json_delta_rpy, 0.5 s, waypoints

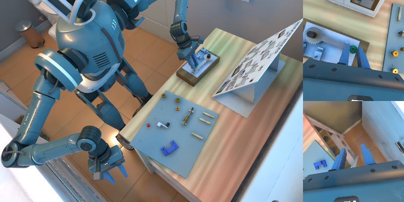R 434 -380 159, 41 -19 -89, -49 -87 -4, 41. L 397 259 98, 47 -2 -88, -4 -100 1, 20. Base. Camera 677 -365 894, -37 36 -86, 82 57 -12

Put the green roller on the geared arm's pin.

{"right": {"position": {"x": 0.1, "y": 0.0, "z": 0.0}}, "left": {"position": {"x": 0.0, "y": 0.9, "z": -5.6}, "rotation": {"roll": 0.1, "pitch": 0.1, "yaw": 0.0}, "grip": 0.00}, "base": {"forward": -0.1, "left": 0.0, "turn_left": 0.0}}
